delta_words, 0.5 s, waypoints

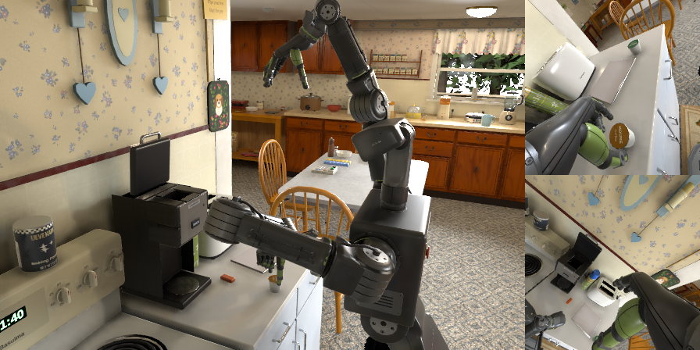R 67 83 1185, 0 100 0, -91 0 41, 96, tips 15 -12 123, 21 106 124, 4 106 125, -13 107 122, -28 104 102. L 47 680 1163, -1 100 -1, 33 -1 -95, 41, tips 15 -8 125, 15 -85 125, 6 -44 74, -10 -40 66, -21 -39 59. Camera 1654, 0 29 96, 100 -1 0

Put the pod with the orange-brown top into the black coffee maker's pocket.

R near 1 tipaway 0 L down 8 tipright 1 open 1t500500500i500499500m500500500r500500501l500500501
